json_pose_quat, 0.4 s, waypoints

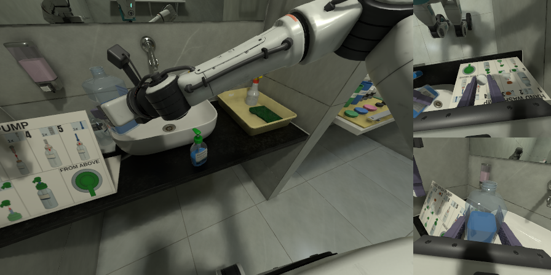R 557 148 263, 69 64 -34, 68 -73 0, 72. L 453 363 284, 0 0 -100, -11 99 0, 31. Base. Camera 151 -22 458, 72 -19 -67, -26 -97 0
{"right": {"position": [0.557, 0.148, 0.263], "rotation": [0.212, -0.762, -0.301, -0.534], "gripper": 0.072}, "left": {"position": [0.453, 0.363, 0.284], "rotation": [0.001, -0.056, 0.998, 0.000], "gripper": 0.031}, "base": [0.000, 0.000, 0.000]}

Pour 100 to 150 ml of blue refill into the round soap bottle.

{"right": {"rotation": [0.212, -0.761, -0.301, -0.534], "gripper": 0.062}, "left": {"position": [0.453, 0.363, 0.283], "rotation": [0.000, -0.056, 0.998, 0.000], "gripper": 0.001}, "base": [0.104, 0.003, 0.042]}
